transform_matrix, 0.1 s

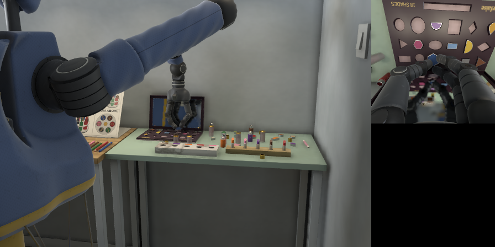R 821 -62 51, -1 0 -100, -26 96 0, 3, tips 0 -13 177, 15 16 179, -15 8 177. Base. Camera -599 -966 459, 83 51 -24, 52 -86 -1
matrix: -0.965 -0.263 -0.008 0.821 -0.263 0.965 0.001 -0.062 0.008 0.003 -1.000 0.051; gripper: 0.003; thumb: 0.000 -0.013 0.177; index: 0.015 0.016 0.179; middle: -0.015 0.008 0.177
base: 0.000 0.000 0.000

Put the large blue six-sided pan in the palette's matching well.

matrix: -0.964 -0.267 -0.006 0.824 -0.267 0.964 0.008 -0.057 0.004 0.010 -1.000 0.049; gripper: 0.000; thumb: 0.000 -0.008 0.175; index: 0.015 0.010 0.177; middle: -0.015 0.009 0.176
